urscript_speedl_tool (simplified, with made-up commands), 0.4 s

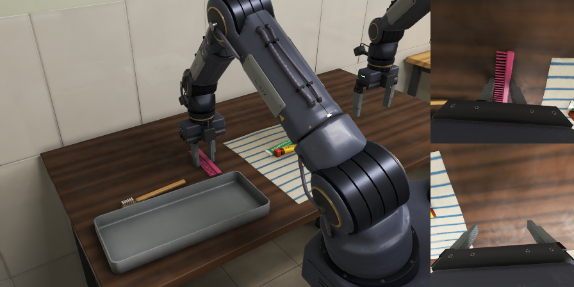R 442 520 1065, 0 100 0, 88 0 47, 110. L -46 590 917, 0 100 0, 89 0 47, 33. Base. Camera 603, -1 51 86, 100 3 0

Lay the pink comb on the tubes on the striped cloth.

right: speedl(in_tool([0.000, 0.000, 0.000, 0.00, 0.00, 0.00]), a=5)
right: rq_move(0)
left: speedl(in_tool([-0.014, 0.059, -0.124, 0.00, 0.00, 0.39]), a=5)
left: rq_move(188)
set_base([0.000, 0.000, 0.000])
